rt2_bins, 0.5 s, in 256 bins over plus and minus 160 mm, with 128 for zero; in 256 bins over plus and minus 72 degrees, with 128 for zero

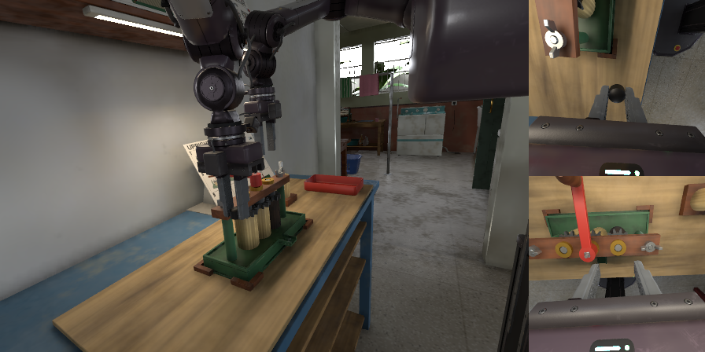R 467 -44 268, 0 -1 -100, 2 -100 1, 50. L 395 202 200, -1 0 -100, -100 3 1, 23. Base. Camera 119 543 376, 51 -82 -26, -86 -50 -8

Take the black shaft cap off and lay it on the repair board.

0 135 171 117 128 128 123 139 113 151 45 128 128 128 254 128 128 128
